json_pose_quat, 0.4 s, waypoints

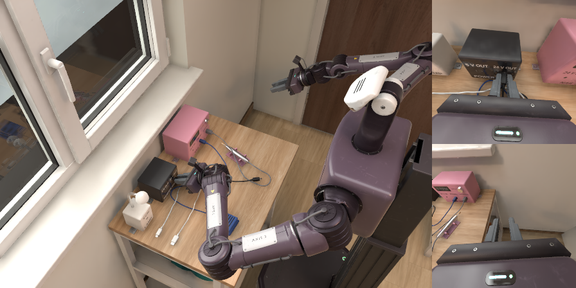R 438 -436 171, 81 13 -57, 16 -99 0, 22. L 616 69 56, 81 0 -59, -1 -100 -1, 12. Base. Camera 108 792 1309, 28 -57 -77, -90 -43 -1
{"right": {"position": [0.438, -0.436, 0.171], "rotation": [0.035, -0.883, -0.070, -0.462], "gripper": 0.022}, "left": {"position": [0.616, 0.069, 0.056], "rotation": [0.001, -0.891, 0.005, -0.455], "gripper": 0.012}, "base": [0.000, 0.000, 0.000]}

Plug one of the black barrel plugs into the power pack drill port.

{"right": {"position": [0.439, -0.436, 0.170], "rotation": [0.035, -0.884, -0.070, -0.462]}, "left": {"position": [0.626, 0.068, 0.056], "rotation": [-0.001, -0.889, 0.004, -0.457], "gripper": 0.000}}
